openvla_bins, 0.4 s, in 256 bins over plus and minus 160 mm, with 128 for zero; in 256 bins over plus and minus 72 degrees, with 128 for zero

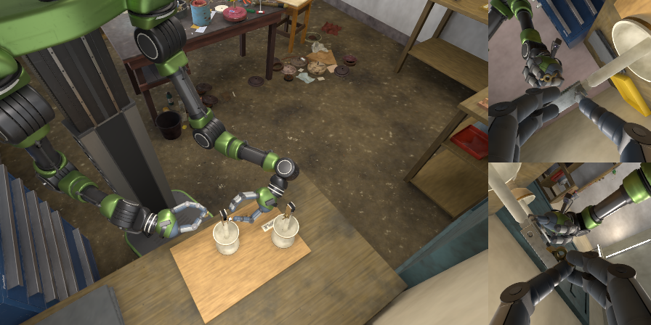R -135 158 903, 93 -30 22, -34 -93 16, 0, tips 0 -5 145, 12 5 146, -12 3 145. L -29 171 945, -90 37 -22, 31 91 26, 22, tips 0 20 146, 12 -19 147, -12 -19 147. Base. Camera 1890, -1 -60 -80

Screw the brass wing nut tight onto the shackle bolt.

128 128 128 128 128 128 0 128 128 128 128 128 128 128 128 128 119 129 125 128 128 128 44 128 128 128 128 128 128 128 128 128 128 128 128
